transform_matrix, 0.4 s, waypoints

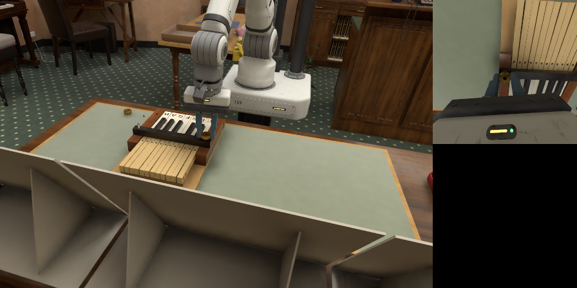R 555 -59 101, 0 0 -100, 15 -99 1, 25. Base. Camera 1230 125 529, -81 -19 -55, -25 97 4
matrix: 0.989 0.147 0.005 0.555 0.147 -0.989 -0.005 -0.059 0.004 0.006 -1.000 0.101; gripper: 0.025
base: 0.000 0.000 0.000

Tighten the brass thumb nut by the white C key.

matrix: 0.989 0.147 0.005 0.555 0.147 -0.989 -0.005 -0.059 0.004 0.005 -1.000 0.101; gripper: 0.040
